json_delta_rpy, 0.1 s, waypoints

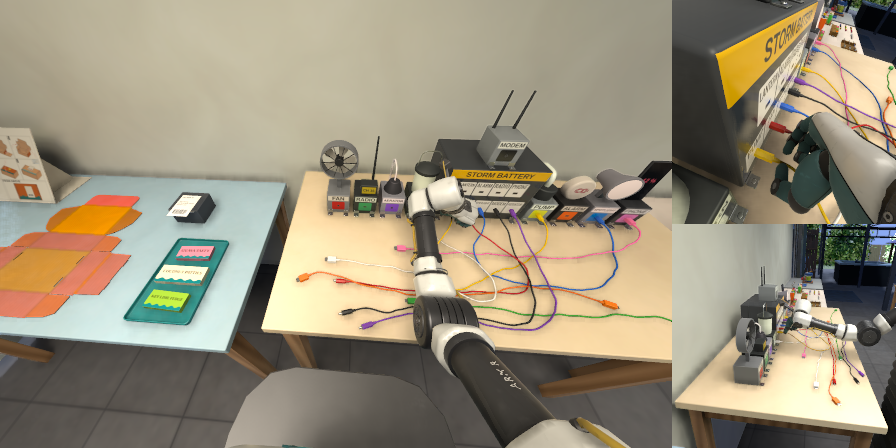R 652 -338 46, 42 2 -91, 2 -100 -1, 5, tips 18 32 106, 18 61 108, 7 44 74, -10 40 66, -22 39 59. Base. Camera 96 3 582, 67 6 -74, 8 -100 -1

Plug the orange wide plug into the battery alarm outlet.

{"arm": {"position": {"x": -27.1, "y": -0.7, "z": 26.3}, "rotation": {"roll": -0.1, "pitch": -0.6, "yaw": -0.3}, "grip": 0.05, "thumb": {"thumb_x": -0.2, "thumb_y": 0.6, "thumb_z": 0.1}, "index": {"index_x": 0.0, "index_y": -0.2, "index_z": 0.0}, "middle": {"middle_x": 0.0, "middle_y": 0.1, "middle_z": 0.2}, "ring": {"ring_x": 0.0, "ring_y": -0.1, "ring_z": -0.3}, "little": {"little_x": 0.0, "little_y": 0.1, "little_z": 0.5}}, "base": {"forward": 0.4, "left": 0.0, "turn_left": 0.1}}
